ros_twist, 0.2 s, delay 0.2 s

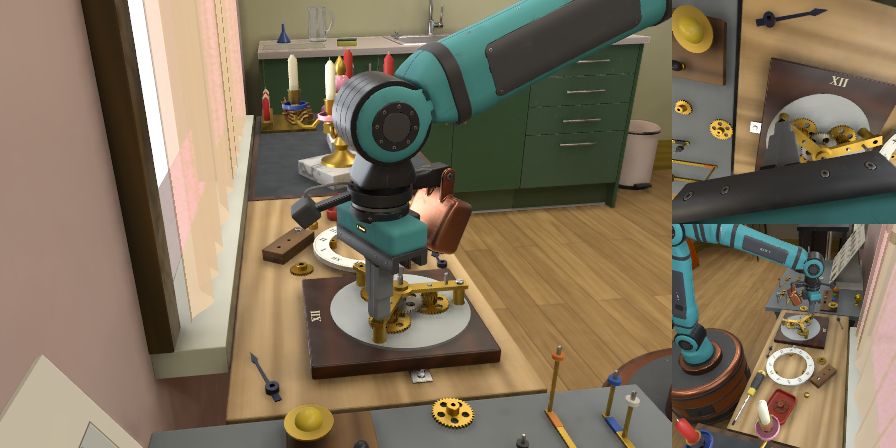R 651 342 70, 0 0 -100, 71 -70 0, 0. Camera 548 897 417, 24 -89 -39, -97 -25 -3

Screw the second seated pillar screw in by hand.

twist: {linear: {x: -0.001, y: 0.004, z: 0.023}, angular: {x: 0.00, y: 0.02, z: 0.99}}
gripper: {position: 0.000}
